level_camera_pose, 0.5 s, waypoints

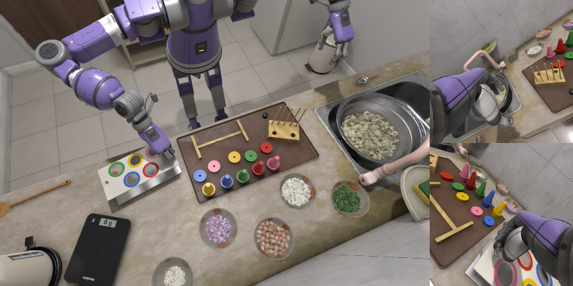R -193 744 331, 1 100 -1, 65 -1 -76, 15, tips 15 32 124, 25 61 125, 6 62 124, -10 43 55. L 404 589 649, 0 100 0, -40 0 92, 60, tips 15 -9 124, 24 -85 126, 6 -85 125, -10 -40 66. Base. Camera 855, -2 90 44, 100 2 0
R452686333501600499565499424015t500500500i500500500m500500500r500500500 L601647412500600500460500592060t500500500i500500500m500500500r500500500 B500500500

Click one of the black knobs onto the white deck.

R452686333500600499565499424027t500492500i500508500m500508500r500499502 Li500501500m501500500
